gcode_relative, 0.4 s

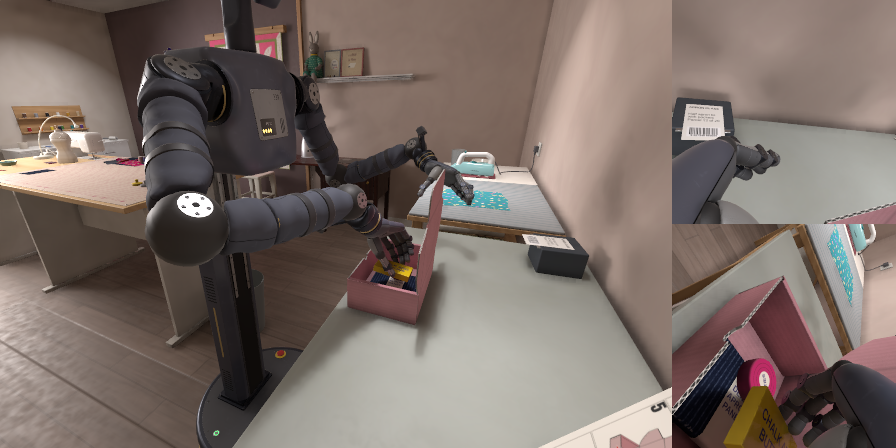R 457 -22 951, 46 0 -89, 0 100 -1, 43, tips 15 18 124, 21 77 125, 4 74 126, -13 70 122, -27 72 109. L 531 233 1061, 8 -78 -62, -99 -11 0, 96, tips 15 21 119, 21 -112 121, 4 -114 121, -12 -115 117, -28 -111 98. Base. Camera 602 -665 1316, -39 84 -37, 91 42 -1

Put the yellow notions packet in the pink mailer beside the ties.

T1 G91 G1 X0.7 Y-0.4 Z-41.5 A0.0 B0.0 C0.0 S27.9
